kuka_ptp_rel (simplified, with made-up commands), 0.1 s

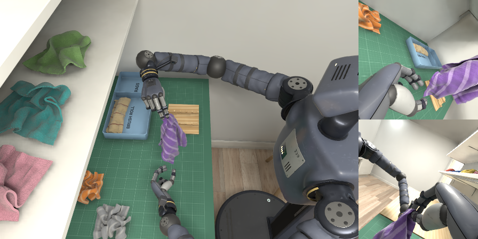R joints 80 37 -58 65 143 -91 -56, 539 -127 1153, -31 53 -79, -7 81 58, 0, tips 16 40 123, 23 55 124, 6 56 124, -10 43 56, -22 42 51. L joints 68 37 -100 86 7 23 157, 525 -34 917, -39 -92 -9, -90 36 23, 25, tips 15 -28 124, 24 -68 125, 6 -68 125, -10 -40 66, -21 -39 59. Torso joints 679. Base. Camera 463 447 1840, 3 -63 -78, -100 -4 0

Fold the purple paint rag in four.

R: PTP_REL {A1 -0.02, A2 0.03, A3 0.00, A4 0.14, A5 -0.01, A6 0.09, A7 0.04}
R: GRIP(0.0)
L: PTP_REL {A1 0.16, A2 -0.67, A3 -0.35, A4 -0.55, A5 0.44, A6 0.50, A7 -0.12}
L: GRIP(26.4)
